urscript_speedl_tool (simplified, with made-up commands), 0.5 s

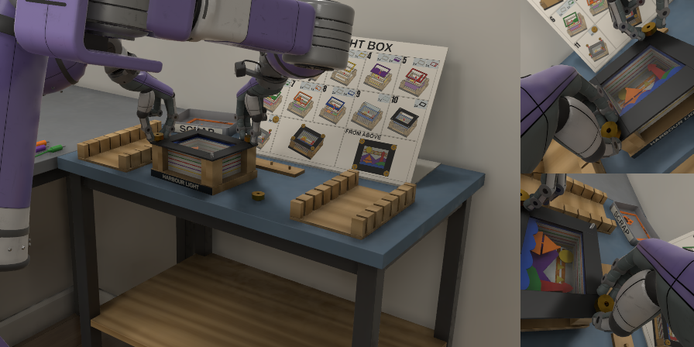R -10 412 1382, 1 100 -1, -40 1 92, 21, tips 15 29 124, 24 64 125, 7 65 125, -10 40 66. L -198 411 1381, 1 100 0, -71 1 -70, 19, tips 15 -31 124, 24 -63 125, 7 -65 125, -10 -40 65. Base. Camera 503, 1 34 94, 100 -2 0

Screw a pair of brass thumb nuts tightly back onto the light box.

right: speedl(in_tool([0.001, -0.001, 0.001, 0.01, 0.01, 0.99]), a=5)
right: rq_move(248)
right: set_thumb([0.002, 0.010, -0.001])
right: set_index([-0.002, -0.007, -0.001])
right: set_middle([-0.002, -0.005, -0.002])
right: set_ring([0.000, -0.001, -0.008])
left: speedl(in_tool([0.001, 0.001, 0.000, 0.01, 0.00, 0.98]), a=5)
left: rq_move(247)
left: set_thumb([-0.001, 0.000, 0.001])
left: set_index([0.001, 0.002, 0.002])
left: set_middle([0.000, 0.003, 0.000])
left: set_ring([0.000, 0.000, -0.007])
set_base([0.000, 0.000, 0.000])
